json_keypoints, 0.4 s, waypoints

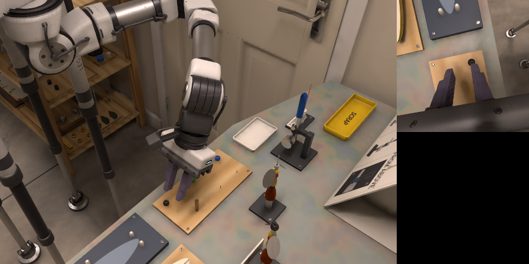R 612 -70 55, -9 -38 -92, -98 21 1, 26. Camera 897 -448 702, -36 61 -71, 86 50 -1
{"arm": {"points": [622.2, -24.0, 165.8, 634.4, -74.4, 55.1, 589.3, -64.8, 55.4]}}

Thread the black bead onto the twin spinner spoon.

{"arm": {"points": [603.6, -36.4, 146.9, 615.8, -87.0, 36.4, 570.7, -77.4, 36.7]}}
